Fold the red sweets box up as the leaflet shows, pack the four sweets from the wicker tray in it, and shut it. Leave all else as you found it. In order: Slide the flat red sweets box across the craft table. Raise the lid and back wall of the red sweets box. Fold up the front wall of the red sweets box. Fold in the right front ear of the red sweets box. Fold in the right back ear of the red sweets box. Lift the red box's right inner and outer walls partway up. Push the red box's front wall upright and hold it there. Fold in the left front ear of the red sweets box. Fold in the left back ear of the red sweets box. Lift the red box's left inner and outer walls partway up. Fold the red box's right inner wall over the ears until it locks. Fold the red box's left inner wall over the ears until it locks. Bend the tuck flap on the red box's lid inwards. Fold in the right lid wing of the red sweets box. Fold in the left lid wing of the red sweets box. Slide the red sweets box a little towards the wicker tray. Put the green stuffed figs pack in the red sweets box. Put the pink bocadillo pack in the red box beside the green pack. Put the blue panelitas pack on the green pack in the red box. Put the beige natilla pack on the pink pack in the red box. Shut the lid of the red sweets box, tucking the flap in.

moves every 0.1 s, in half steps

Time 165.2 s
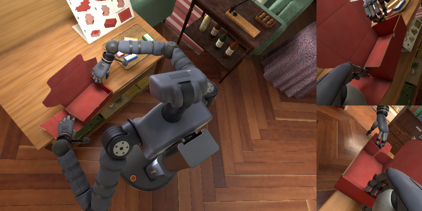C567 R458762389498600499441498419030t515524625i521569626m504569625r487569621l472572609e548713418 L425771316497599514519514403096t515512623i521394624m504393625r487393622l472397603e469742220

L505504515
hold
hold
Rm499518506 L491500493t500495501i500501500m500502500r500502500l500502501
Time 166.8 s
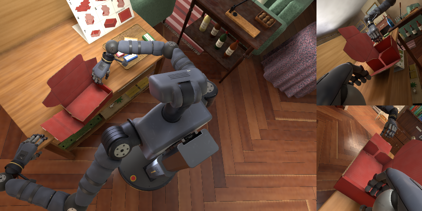C567 R457762389498600499441498419029t515524625i521568625m504568625r487569621l472572609e548713418 L392767291515588545472548417066t515494624i521413625m504412625r488412622l472410609e448739228

Ri500501501 L504556519
L507538515
Rm498518506
hold
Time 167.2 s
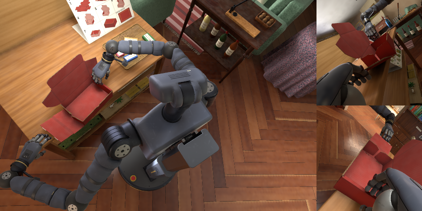C567 R457762389498600499441498419030t515524625i521569626m504568625r487569621l472572609e548713418 L393775294515588545471547417066t515494624i521413625m504412625r488412622l472410609e448742230

Rm499519506
hold
hold
L505500515500502498500
Ri500500499 L512494525502504498500e500500500
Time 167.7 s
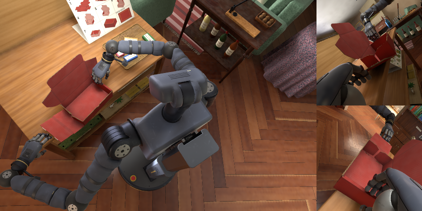C567 R457762389498600499441498419030t515524625i521569626m504569625r487569621l472572609e548713418 L394774295516588545471548417066t515494624i521413625m504412625r488412622l472410609e448742230

L511484527504506498500e498498500
L510476525506508497500e494498503
Rm498519506 L511474529509510495500e489500507
Ri500500501 L513474531511512495500m501497501
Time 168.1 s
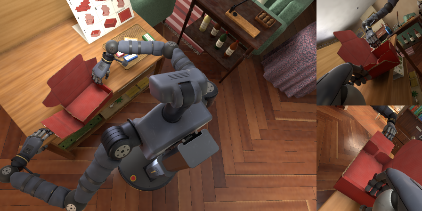C567 R457762389498600500441499419029t515524625i521569625m504568625r487569621l472572609e548713418 L396769299520585549468553421065t515494624i521413625m503415625r488412622l472410609e447742231

Rm498520506 L515478534513514495500
L513480533511514493500m501498501
L506488523507510495500
L499496510
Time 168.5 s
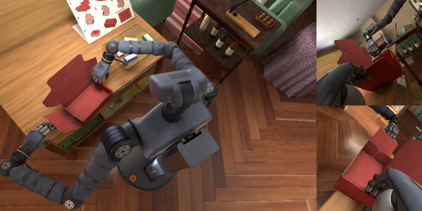C567 R457762389498600499441498419030t515524625i521570626m504569625r487569621l472572609e548713418 L399764306528580554463560429066t515494624i521413625m504412626r488412622l472410609e445743234

hold
Ri500499499 L496502502500500500500m500501500
L499500506502502500500
L510490525509508495500
L519478546513516491500
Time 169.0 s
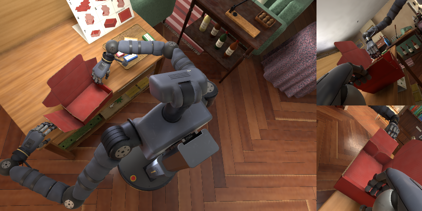C567 R457762389498600499441498419029t515524625i521569625m504569625r487569621l472572609e548713418 L401762307530578555462563432066t515494624i521413625m504413626r488412622l472410609e444743235

L526474559513518491500m500500499
L530476561511516493500
L532482560507510495500m500499499e494508516
L534490558504504496500e503510508
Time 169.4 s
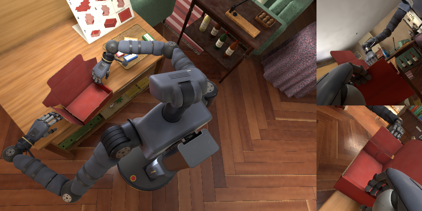C567 R457762389498600499441498419029t515524625i521569625m504569625r487569621l472572609e548713418 L408757320540572557458570441065t515494624i521413625m504414625r488412622l472410609e441746240

L533496554e507514509
L531502549m500498501e509516509
L527508547m500499501e507514511
L525518547e507516513
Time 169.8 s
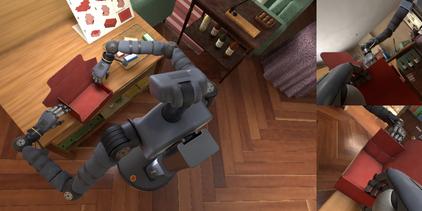C567 R457762389498600499441498419029t515524625i521569625m504569625r487569621l472572609e548713418 L416756330541571558458570442066t515494624i521413625m504412625r488412622l472410609e442748242

L526526545m500501500e509516513
Rm498520506 L524534543496498502500
L518540536489498507500
L515544530480500514500
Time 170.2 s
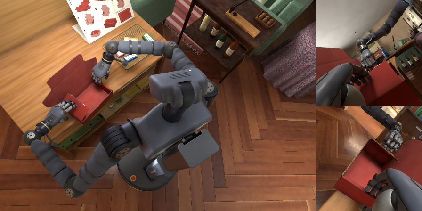C567 R457762389498600499441498419029t515524625i521569625m504569625r487569621l472572609e548713418 L421761338539572556458569441065t515494624i521413625m504414625r488412622l472410609e443751244

L510544521472500519500
L505538515470500519500
L501526508481500512500
hold
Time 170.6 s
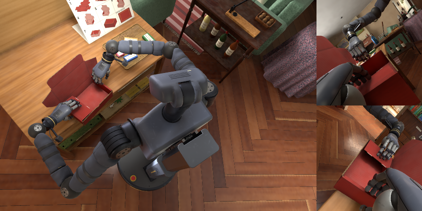C567 R457762389498600499441498419029t515524625i521569625m504569625r487569621l472572609e548713418 L423770341529586542450551430066t515494624i521413625m504412625r488412622l472410609e439747244

Rm499521505 L496504502498500502500
hold
L498504504t500495500r500504500l500503500
Ri500500501 L498508504491500505500i500501500r500505500l500504500
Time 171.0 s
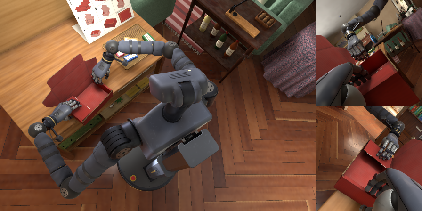C567 R457762389498600499441498419030t515524625i521569625m504569625r487569621l472572609e548713418 L423770341528587540449549429067t515494624i521412625m504412625r488412622l472410609e439747243

L497512506483500510500t500499500r500505500l500504500
Rm498520506 L499514506481500512500t500494500i500505500m500503500r500503500l500503500
L499516506480500514500
L498516504480500514500t500493500i500505500m500503500l500502500
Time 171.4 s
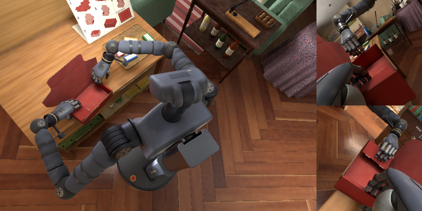C567 R458762389498600499441498419030t515524625i521569626m504570625r487569621l472572609e548713418 L423772341520594529446535424060t515489624i521415625m504414625r488418622l472416609e435742243

Rm498519506 L498516504483498512500t501493500i500504500m500503500r500501500l500503500
Ri500500499m498519505 L498516504485498511500t501493500i500504500m500504500l500503500e480476500
L498514504485500509500i500505500l500503500
L498514504485500509500t500494500m500503500r500501500l500503500
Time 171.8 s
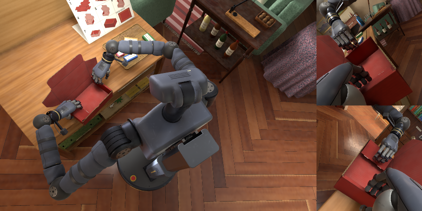C567 R458762389498600499441498419030t515524625i521569625m504569625r487569621l472572609e548713418 L423775341511598517444521420051t515485624i521419625m504418625r488418622l472420609e430737243

L498514504487500507500t500494499i500504500l500503500
L498512504487500509500t500493499m500503500
L498512502485500509500t500492499i500504500m500503500r500501500l500502500
Rm499518506 L496510502487500507500t500492499i500505500m500503500l500502500
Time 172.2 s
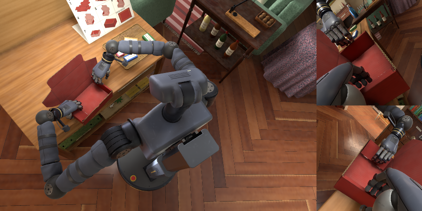C567 R458762389498600499441498419030t515524625i521569625m504569625r487569621l472572609e548713418 L423776340505600507443509418045t515482624i521422625m504421625r488419622l472423609e427734245

L496510502491500505500t501491499i500506500m500503500r500501500l500503500
L496508502493500505500t501490499i500506500m500504500r500502500
L496508500494500503500t501489498i500506499m500504499l500502500
L496508500494500501500t501488498i500506499m500504499r500502500l500503500
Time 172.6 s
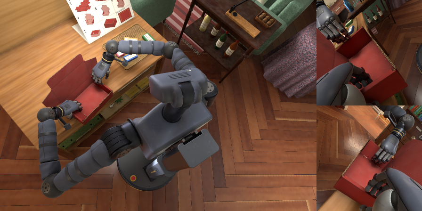C567 R457762389498600499441498419030t515524625i521569625m504569625r487569621l472572609e548713418 L422777340500600501443501418037t515478624i521427625m504425625r488421622l472425609e425732246

Rm498518506 L496508502496500502500t501487498i500507499m500504499r500502500
L496508502498500502500t501487498i500507499r500502500
L496506502498500502500t501487498i499508499m500503500r500502500l500502500
L496506502496500500500t501486497i499508499m500504500r500502500l500503500
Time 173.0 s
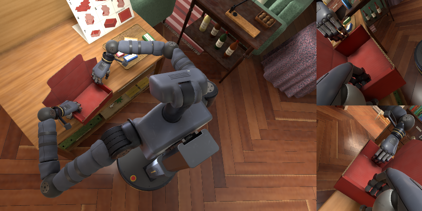C567 R457762389498600500441499419030t515524625i521569625m504569625r487569621l472572609e548713418 L421777339498600499443498418029t515473623i521430625m504429624r488423622l472428609e425731246

L498506502496502502500t501485496i499509498m500504499r500503500
L498506502496500502500t501484496i500509498m500504499l501503500
L496506502496500502500t502483495i500510497m500504499r500503499
L496506500496500502500t502482495r500503499
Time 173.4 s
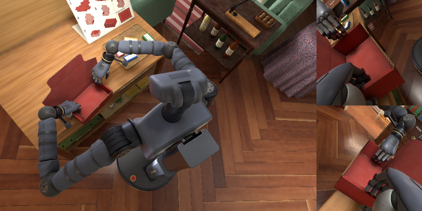C567 R457762389498600499441498419030t515524625i521569625m504569625r487569621l472572609e548713418 L421778338496600496443494418024t515471623i521432625m504431624r488426621l473432609e424730247

L496506500494500503500t502481494i500512497m500505499l500502500
L496506500494500503500t502481494i500513497m500506499r500502500
L494506499494500503500t502480494i500514497r500502500
L494506499492500503500t502479493m500507498r500502500
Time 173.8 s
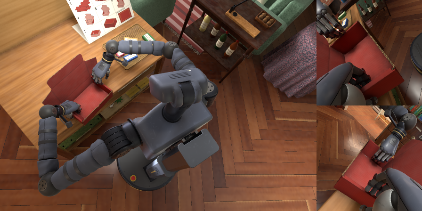C567 R458762389498600499441498419030t515524625i521569625m504569625r487569621l472572609e548713418 L421777338493599492443490418022t515469623i521432625m504431625r488429621l473434609e423729247

L494506497492500503500t502478492i499515496r500502500
L494506497492500503500
L494508497494502503500t502477491i499517495m500509498r500502500
Rm499517506 L494508497494500503500t502476490r500502500
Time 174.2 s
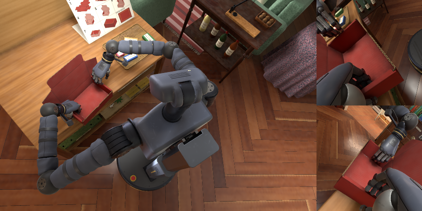C567 R458762389498600499441498419030t515524625i521569625m504570625r487569621l472572609e548713418 L421777338491599489443485419022t515469623i521432625m504431624r488431621l473434609e422729249

L494506497492500503500t503475489i500518494m500509497r500502500
L494506497492500503500t503474489r500503500
L494506499494500503500
L494504499494500503500
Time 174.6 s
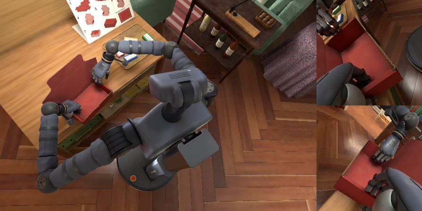C567 R457761389498600499441498419030t515524625i521569625m504569625r487569621l472572609e548713418 L420778337489598485443482420017t515467623i521435624m504434623r488434621l473434609e421729250

L496504502494500503500t502474489i499516495m500508498r500503500l500503500
hold
hold
Lt503477490i499512497m500504500r500502500l500503500
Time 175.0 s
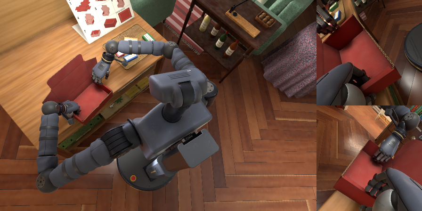C567 R457762389498600499441498419029t515524625i521569625m504568625r487569621l472572609e548713418 L420778337487598483444478420007t515462622i521441623m504440622r488437621l472436609e421729250

Lr500502500
Rm498519506 Lt502480492i500510497
L502504504502500496500t501492497i500503498m500501499r500500499l500499500
Rm498520506 L502508500507500495500t500500499i500499499m500499499r500498500l500498500
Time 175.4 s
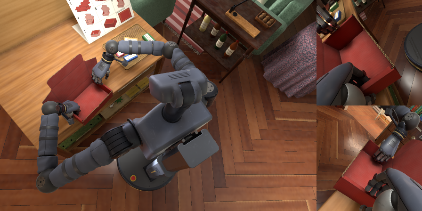C567 R457762389498600499441498419029t515524625i521569625m504568625r487569621l472572609e548713418 L420778337487598483444478420005t515462622i521442624m504441623r488439621l472439609e421729250

L504512498509500493500t500502500i500497500m500497500r500496500l500496500
L504514496509500493500t500502500i500496500m500495500r500495501l500495500
Rm499520505 L500506498509500493500t501502500i500495500r500495500l500495500
L496494500509500495500i500498500m500498500r500497500
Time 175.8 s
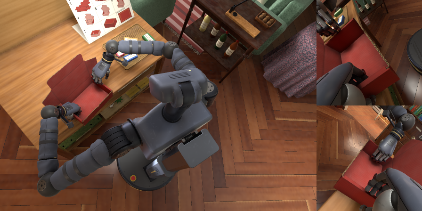C567 R457761389498600499441498419030t515524625i521569625m504569625r487569621l472572609e548713418 L421779336492599490443487419013t514466622i521438623m504437622r488434621l472433609e423728246

L496480502509500493500t501501500
L496470500509500493500t500504501i500500501m500499501r500499500l500496500
L496454500507500493500t500506501i500497501m500497501r500499501
L496438500507500495500t500506501i500496501m500496501r500499501
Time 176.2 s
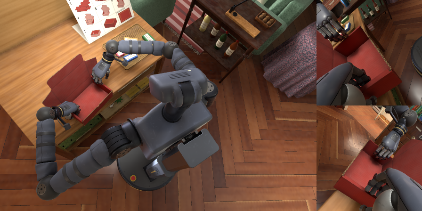C567 R457762389498600499441498419030t515524625i521569625m504570625r487569621l472572609e548713418 L421772336497600496443495418019t515470623i521437624m504435623r488432621l472429609e423726244

L496430502507500495500t500505501i500496501m500496502r500499501
L496430500505500494500i500497501
Rm498519506 L496452502t500502501i500497501r500499500
L496482502500502498500t500502501
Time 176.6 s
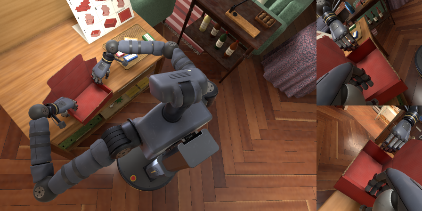C567 R457762389498600499441498419030t515524625i521569625m504570625r487569621l472572609e548713418 L421758336499600500443500418028t515474624i521432625m504431625r488431622l472428609e422722243

Lm500499500
Rm498518506
hold
L485506492500498500500
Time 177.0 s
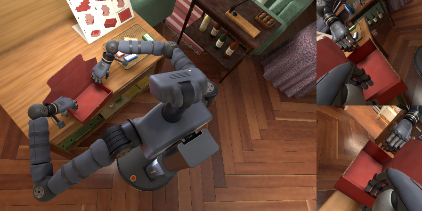C567 R457762389498600499441498419030t515524625i521569625m504569625r487569621l472572609e548713418 L421758336500600500442500418030t515476625i521431625m504430625r488430622l472428609e422722243

L472510483
L475518485
L484526494
L494526499
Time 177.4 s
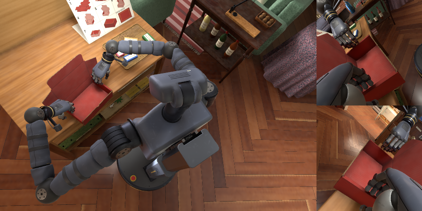C567 R457762389498600499441498419030t515524625i521569625m504569625r487569621l472572609e548713418 L417760333500600501443500418030t515476625i521431625m504430625r488430622l472428609e424724241

L496522502
L496522502
Rm498518505 L496528502
Rm499518505 Lm500498502
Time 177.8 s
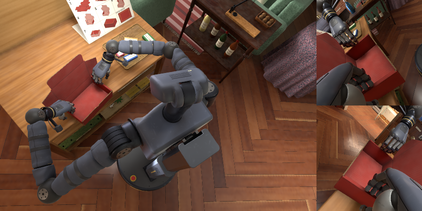C567 R458761389498600499441498419030t515524625i521569625m503570626r487569621l472572609e548713417 L417762333500600502443501418028t515476625i521433624m504433623r488430622l472428609e425725241

L494526499i501497501
Lm501496504
Li501495502
Lm500495504
R502532500m500517505 L496524498i500494502m500494504 B501500502
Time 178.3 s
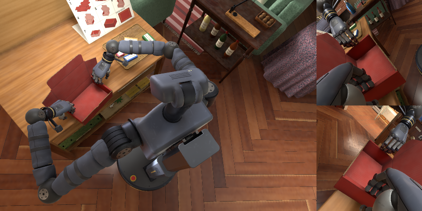C567 R458761389498600500441498419030t515524625i521569625m504570626r487569621l472572609e548713418 L417762333500600503443502418028t515476625i521434625m504433624r488430622l472428609e425726241

R506532501 L500526498i500493502 B503500505
R508532497m500516505 L502526498494502499500m500493504 B505500509
R513532495501502492500 L506526497i500493501 B507500512
R517530492i500500501m499517505 L509526495494504499500 B509500515
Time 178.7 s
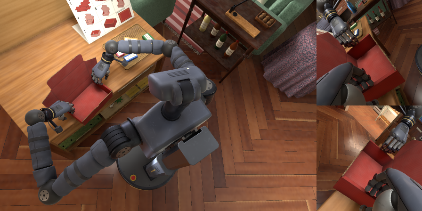C567 R457762389498600499442498419029t515524625i521569625m504567625r487569621l472572609e546713420 L417762332499600503444502417031t515476625i521430626m504430625r488430622l472428609e425726240

R523530492503504494500e521500510 L513526495494506499500m500496504 B510500518
R525528492503504494500m499522506 L516528498494506499500m500498504 B511500521
R529526495501506494500m499525507 L518528498492506499500i499500500m500501504 B512500522
R531526495501506494500m499527507 L518528498492508497500i500503500m501503503 B513500522
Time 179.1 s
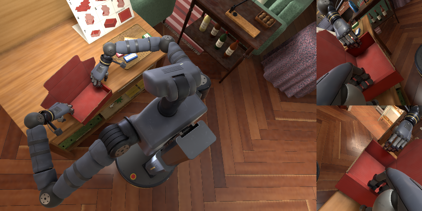C567 R455765387500600500444500417038t515524625i521569626m504585630r487569621l472572609e543713427 L416762330499600504446503416033t515476625i521426626m503430625r488430622l472428609e427727237

R530508501500508498500m500496498 L522528502492510497500i500504499m501502503e495504510 B513500521
R538500506500508498500m500486497 L525526509492510499500i500504499m501498503e493506513 B512500520
R537502508500508498500i500499499m500484496 L525526511490508499500 B511500519
R533502509500508498500m500491497l501499500 L521526510492508499500i500501500m502496504 B509500517
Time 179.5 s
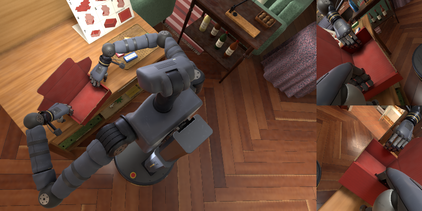C567 R455765386500600500445500417032t515524625i521571626m504572626r487570622l472573609e539713435 L416762330500600503447502416029t515476625i521431625m503433624r488430622l472428609e426727237

R527502511500508500500i500498499 L519524508492508499500m502495504 B508500513
R525500511500508500500 L515524508492508499500m501493505 B506500510
R521500514i500497500m501498500 L513524509494508497500 B504500507
R515500516500506500500i500496499m501497499 L509524509m501491505
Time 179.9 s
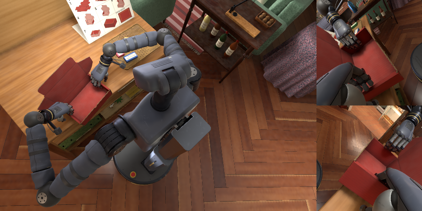C567 R456765387500600501444501417032t515524625i521572626m504572626r487572622l473573609e539713439 L416762331500600503445503417028t515476625i521431625m505436624r488430622l472428609e424727238

R510498517i500495499r500497499l500497500 L505524509494504499500m500489505e491500511
R509498515500504500500i500494499m500496499 L503524506m500488506e491498509
R505500515m500496499 L502524504494502499500m500487506e493498507
R501500512498504500500r500497500 Lm499487506e500506504
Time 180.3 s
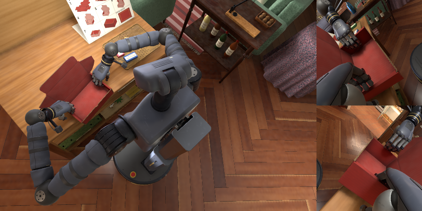C567 R458765388500600501443501418031t515524625i521571625m504571626r487571622l472572609e541713440 L417762333500600503443502418028t515476625i521431625m505434624r488430622l472428609e423727239

Ri499494499m500496499 Lm499486506
Rl501497500 L498524498m499485506
Rm500496499r500497499 Lm499485506
R499500508 Lm498484506
Rl500498499
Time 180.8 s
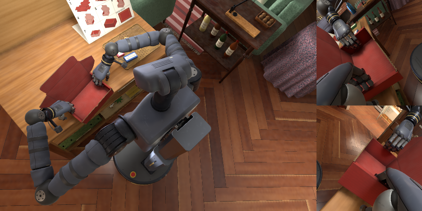C567 R458765388500600500442500419030t515524625i521570625m504570626r487570622l473572609e542713440 L417762333500600503443502418029t515476625i521431625m505433624r488430622l472428609e423727240

R498502502500500500500i500495499m500496498r501497499 L498502502500500500500m498484506
R496502502 L498504504m498483506
R496502500m500499500r501500500l500501500 L501510506
R496504498i500503501m500503501r500502501l500502501 L500514504
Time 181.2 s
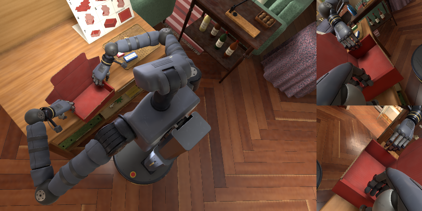C567 R458766388500600500442500419026t515525625i521565624m504566624r488567621l473570608e542713440 L417761334500600505443504418035t515476625i521431625m504420629r488430622l472428609e423727240

R494506495i500504501 L500514504m499498502
R494504497 L502514504m499500501
Ri500502500r499501500 L501514506m499501501
L503514506m499501500
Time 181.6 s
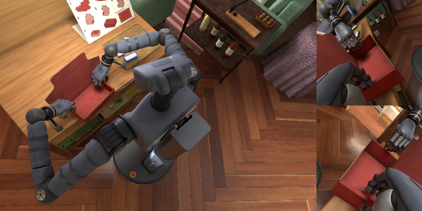C567 R457766387500600500442500419029t515525625i521569625m504569625r488569622l473572609e541713439 L418761335500600505443504418033t515476625i521431625m504425628r488430622l472428609e422728240

L501512506m499502500
L501512506m500501500
R500500502 L502510504m500501500
R500492502 L500504502
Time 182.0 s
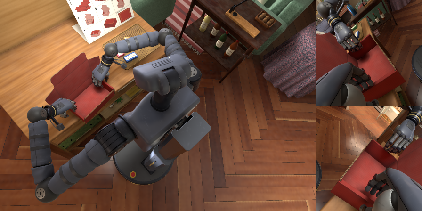C567 R457766387500600500442500419029t515525625i521569625m504569625r487570622l473572609e541713439 L419761336500600504443504418031t515476625i521431625m504429626r488430622l472428609e422728242

R500482502 L500498500
R500476502 L500490500m500500501
R502474500 L500484500m500501500
R502474500 L500478500m500502499
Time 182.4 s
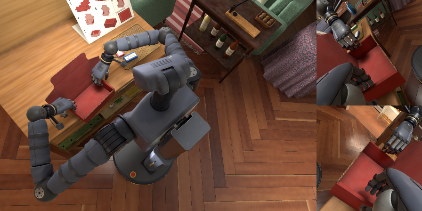C567 R457761388500600500442500419029t515525625i521569625m504569625r487570622l473572609e541711440 L419760336500600503443503418031t515476625i521431625m504429627r488430622l472428609e421728242

R502476502 L500476500
R500484502 L500484500m500501499
hold
hold
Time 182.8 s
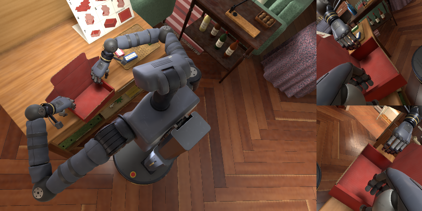C567 R457758388500600500442500419029t515525625i521569625m504569625r487570622l473572609e541710440 L419756336500600503443502418030t515476625i521431625m504431625r488430622l472428609e420726242

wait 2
L502500500
R502502500 L504498500
L504498500
hold
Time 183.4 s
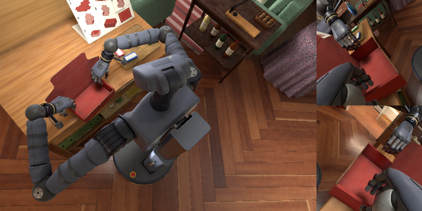C567 R457758388500600500442500419029t515525625i521569625m504569625r487570622l473572609e541710440 L419756336500600503443502418030t515476625i521431625m504431625r488430622l472428609e420726242

hold
hold
Re503530494
Re502562484
Re500578476
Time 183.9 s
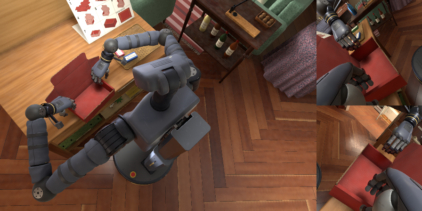C567 R457758388500600500442500419029t515525625i521569625m504569625r487570622l473572609e542716439 L419756336500600503443502418030t515476625i521431625m504431625r488430622l472428609e420726242

R500500500e497580470
Re495578465
Re490576459
Re487574452
